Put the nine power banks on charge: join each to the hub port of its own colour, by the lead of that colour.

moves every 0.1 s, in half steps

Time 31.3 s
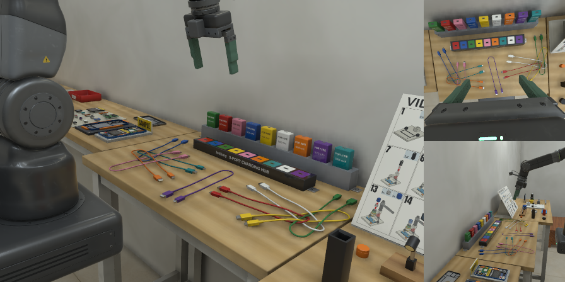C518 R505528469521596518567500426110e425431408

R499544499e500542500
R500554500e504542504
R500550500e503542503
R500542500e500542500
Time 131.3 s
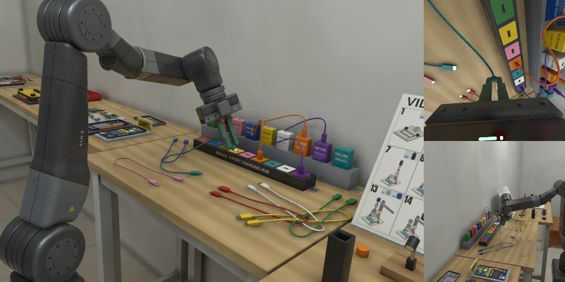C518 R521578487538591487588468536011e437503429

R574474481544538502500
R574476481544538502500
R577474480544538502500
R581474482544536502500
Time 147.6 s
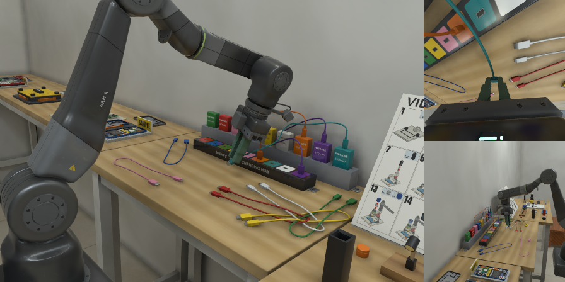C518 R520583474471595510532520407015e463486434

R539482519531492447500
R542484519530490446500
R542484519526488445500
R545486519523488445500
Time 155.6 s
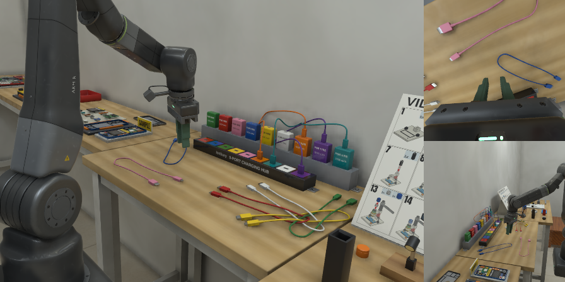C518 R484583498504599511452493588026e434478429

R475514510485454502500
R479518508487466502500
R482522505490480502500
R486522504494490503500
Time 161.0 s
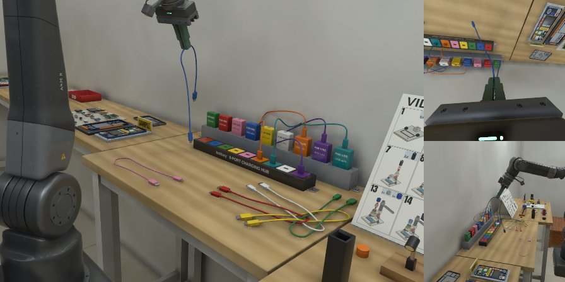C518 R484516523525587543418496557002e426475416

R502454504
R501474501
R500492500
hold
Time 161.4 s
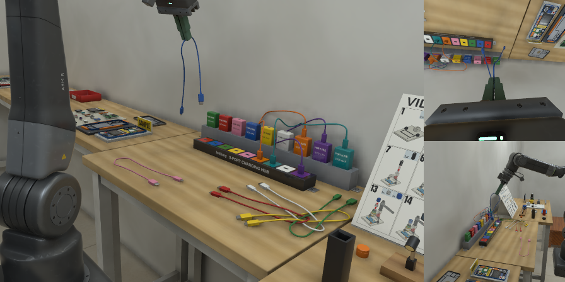C518 R484511523525587543418495557002e427475418

hold
hold
hold
hold
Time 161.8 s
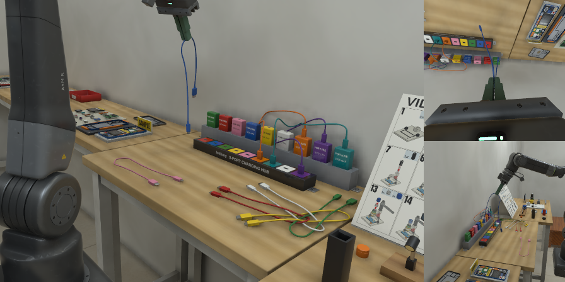C518 R484511523525587543418495557002e427475418

R501500499
hold
R500500497501500501500
hold
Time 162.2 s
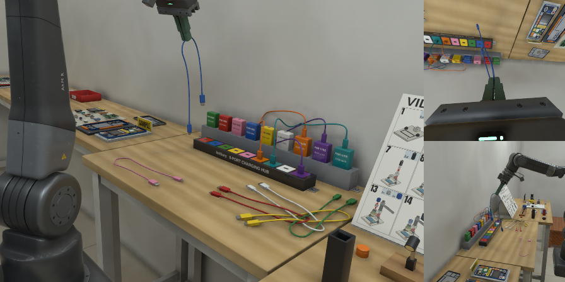C518 R484511523525587543418495557002e427475418

hold
hold
hold
hold
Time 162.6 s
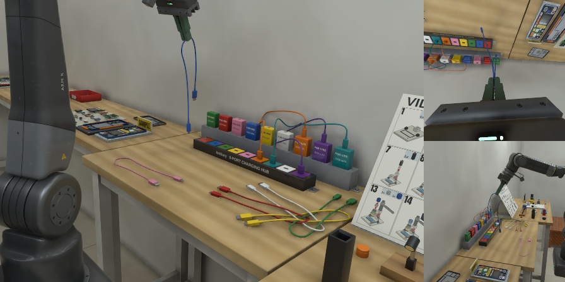C518 R484511523525587543418495557002e427475417

hold
hold
hold
hold
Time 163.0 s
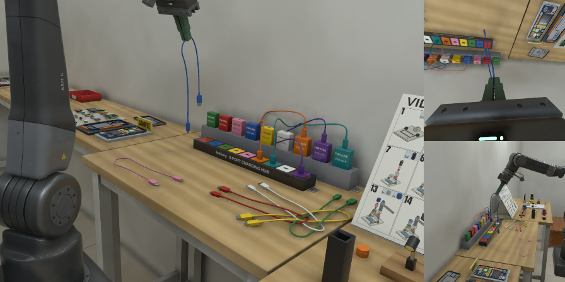C518 R484511523525587543418495557002e427475417

hold
hold
hold
hold
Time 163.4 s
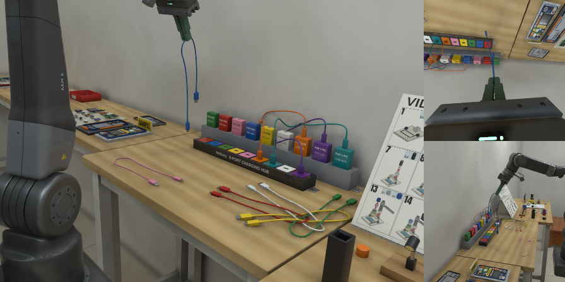C518 R484511523525587543418495557002e427475417

hold
hold
hold
hold
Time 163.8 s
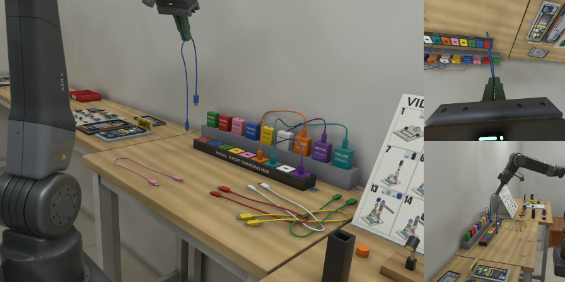C518 R484511523525587543418495557002e427475417

hold
hold
hold
hold
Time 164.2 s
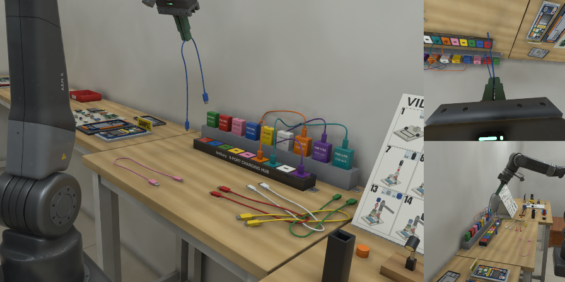C518 R484511523525587543418495557002e427475417

hold
hold
hold
hold
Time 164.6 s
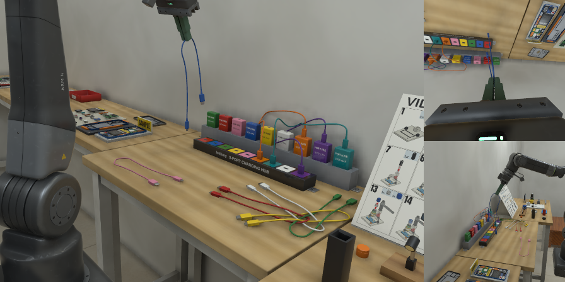C518 R484511523525587543418495557002e427475417

hold
hold
hold
hold
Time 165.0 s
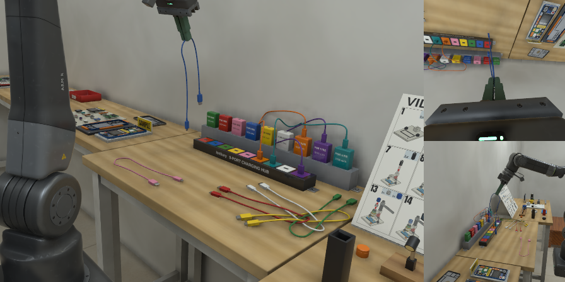C518 R484511523525587543418495557002e427475417

hold
hold
hold
hold
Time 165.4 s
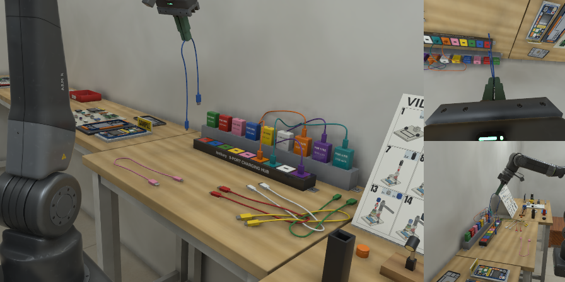C518 R484511523525587543418495557002e427475417

hold
hold
hold
hold
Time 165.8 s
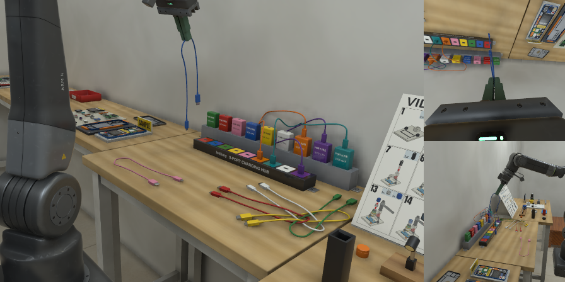C518 R484511523525587543418495557002e427475417

hold
hold
hold
R503498497501504501500
R503498494503508503500
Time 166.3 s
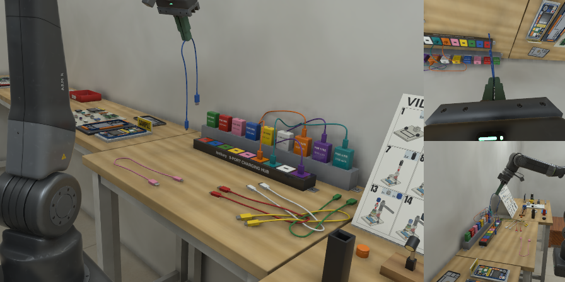C518 R485511523525587543419494559002e427475417

R505500488505516507500
R508500483506524511500
R510498480509532514500
R514498475509540517500
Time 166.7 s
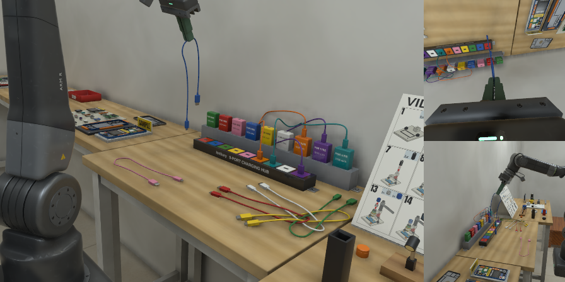C518 R486511520526586543434484573002e426475415

R517498469512550522500
R518500465515556525500
R521498459517564526500
R522498458520572529500
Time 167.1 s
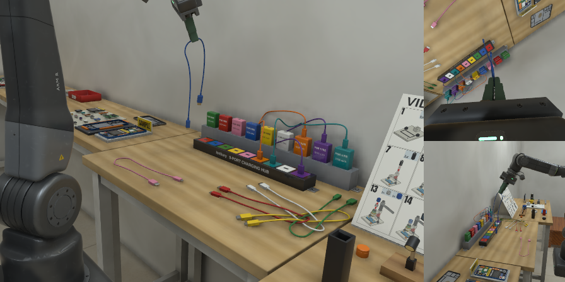C518 R491511512528587541476465590002e425475412

R525498455521576530500
R526500453523576531500
R526500453523576531500
R525498455524578530500
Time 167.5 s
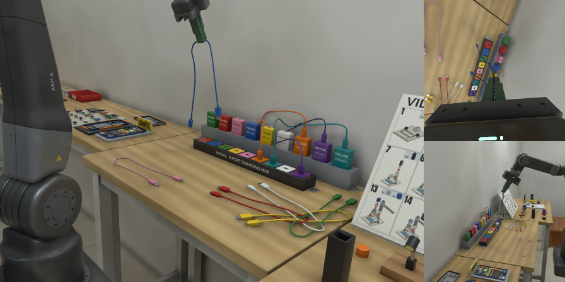C518 R496511502531587539537451579002e423474407

R525498455524578530500
R525500455524576530500
R526500456526576528500
R525500455524578527500
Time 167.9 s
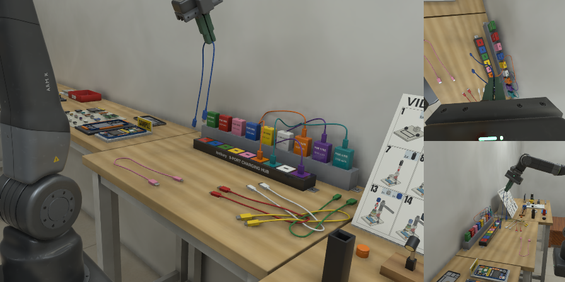C518 R502511493534586537582453534002e421474403

R525500455524576527500
R525506455525574526500
R525518455524568521500
R523532456521560519500
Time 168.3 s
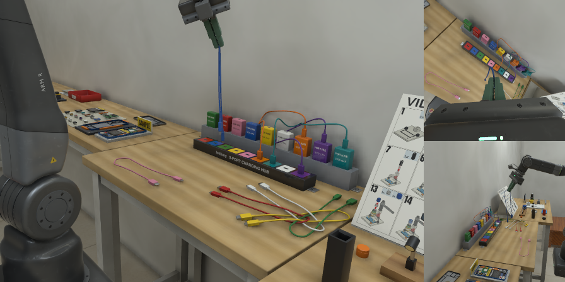C518 R507514483537586534593468479002e419475401

R518550462518552516500
R513564471515544513500
R502568483512534514500
R494568492509526511500
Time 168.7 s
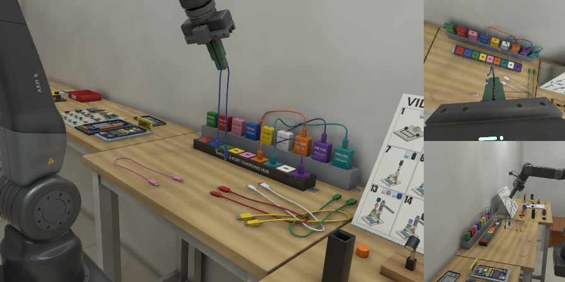C518 R509528478538587532584482449002e417475399

R483562507506516508500
R474556520505508507500
R465550533505502507500
R455548543503496506500
